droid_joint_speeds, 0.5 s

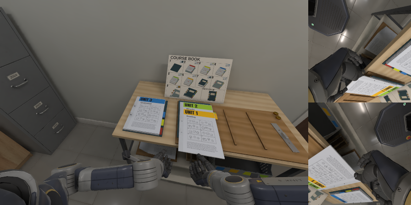R joints 49 87 -133 132 16 -57 -87, 390 -136 38, 89 33 -32, -30 -11 -95, 26, tips 15 27 125, 21 67 125, 4 67 125, -12 68 121, -28 70 109. L joints 41 35 -106 123 7 -89 -123, 390 19 40, 89 -33 -32, 31 -8 95, 20, tips 15 -31 123, 21 -65 125, 4 -66 125, -13 -68 122, -28 -70 109. Torso joints 526. Base. Camera 116 15 595, 73 14 -66, 19 -98 0

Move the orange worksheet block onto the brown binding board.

[0.79, 0.26, -0.33, -0.04, -0.61, 0.72, -0.06, 0.73, 0.000, 0.000, 0.000, 0.000, 0.000, 0.000, 0.000, 0.000, 0.000, 0.000, 0.000, 0.000, 0.000, 0.000, 0.000, -1.04, -0.17, 0.61, -0.41, -0.34, -0.15, 0.17, 0.73, -0.001, 0.015, 0.004, 0.000, -0.007, 0.001, 0.000, -0.005, 0.001, 0.000, 0.000, 0.000, 0.000, 0.000, 0.000, 0.001, 0.000, 0.000, 0.000]
